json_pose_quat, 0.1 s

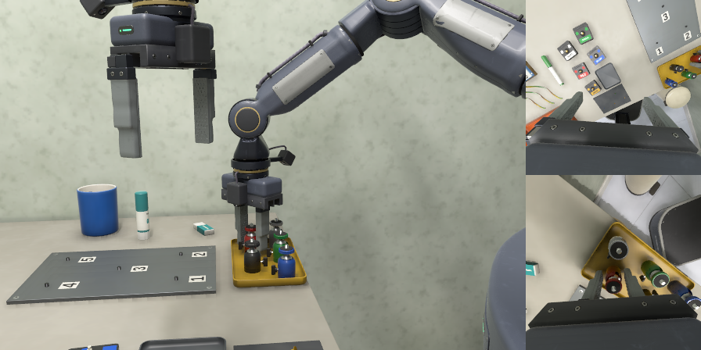R 580 -165 26, 0 0 -100, -96 27 0, 39. L 489 159 253, 0 0 -100, 0 -100 0, 110. Camera 156 562 313, 47 -86 -19, -88 -48 -1
{"right": {"position": [0.580, -0.165, 0.026], "rotation": [0.001, 0.605, -0.797, -0.001], "gripper": 0.039}, "left": {"position": [0.489, 0.159, 0.253], "rotation": [0.000, -1.000, 0.000, 0.001], "gripper": 0.110}}

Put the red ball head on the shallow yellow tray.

{"right": {"position": [0.580, -0.165, 0.039], "rotation": [0.001, 0.604, -0.797, 0.000]}, "left": {"rotation": [0.000, -1.000, 0.000, 0.000]}}
